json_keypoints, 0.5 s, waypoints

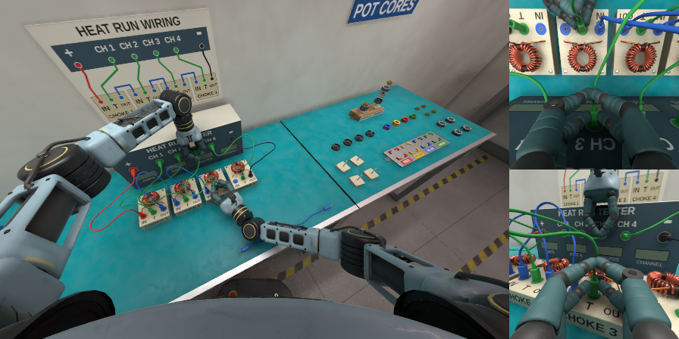R 472 150 69, 74 68 5, 68 -74 3, 0, tips 19 -2 131, 19 7 132, -19 11 130, -19 -11 130. L 581 231 125, -5 -2 -100, -42 91 0, 0, tips 18 1 130, 19 -7 132, -19 -10 130, -19 11 130. Base. Head 0 53. Camera 123 0 629, 61 0 -80, 0 -100 0
{"right": {"points": [383.8, 68.9, 63.5, 465.3, 157.3, 69.2, 478.8, 142.6, 69.8], "thumb": [18.6, -1.7, 130.6], "index": [18.6, 6.7, 132.4], "middle": [-18.6, 11.0, 130.1], "ring": [-18.6, -10.8, 130.2]}, "left": {"points": [587.8, 233.6, 244.4, 577.3, 239.9, 124.7, 585.7, 221.8, 124.6], "thumb": [18.2, 1.0, 129.9], "index": [18.6, -7.4, 131.8], "middle": [-18.6, -10.3, 130.1], "ring": [-18.6, 11.4, 130.4]}, "base": [0.0, 0.0, 0.000], "head": [-0.001, 0.920]}

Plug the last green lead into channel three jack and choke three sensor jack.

{"right": {"points": [375.8, 60.7, 66.3, 449.3, 158.0, 70.4, 478.7, 126.0, 71.6], "thumb": [18.7, -19.4, 131.5], "index": [18.6, 18.9, 130.8], "middle": [-18.6, 19.8, 131.3], "ring": [-18.6, -20.9, 131.6]}, "left": {"points": [588.7, 233.3, 255.8, 573.4, 250.9, 136.0, 592.3, 210.1, 136.0], "thumb": [18.3, 20.3, 130.7], "index": [18.6, -20.1, 131.4], "middle": [-18.6, -22.2, 131.1], "ring": [-18.6, 22.9, 130.6]}, "base": [0.2, 0.1, 0.000], "head": [-0.002, 0.919]}
